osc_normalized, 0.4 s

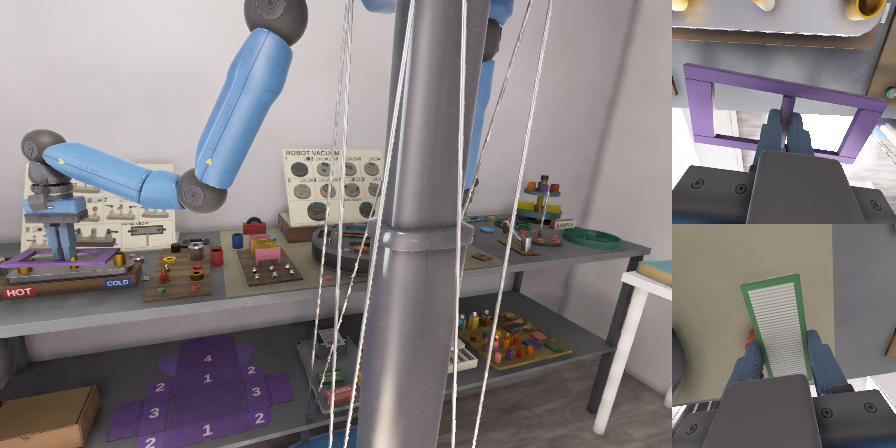R 386 -479 131, 3 -3 -100, 2 -100 3, 49. L 238 656 130, 0 1 -100, -13 -99 -1, 11. Base. Camera -625 334 422, 91 -32 -28, -32 -95 4

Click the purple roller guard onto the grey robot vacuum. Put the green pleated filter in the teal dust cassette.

[0.115, 0.493, 0.021, -0.026, -0.036, 0.435, 0.09, -0.014, -0.550, 0.007, 0.080, -0.034, -0.154, 1.00, 0.000, 0.000, 0.000]
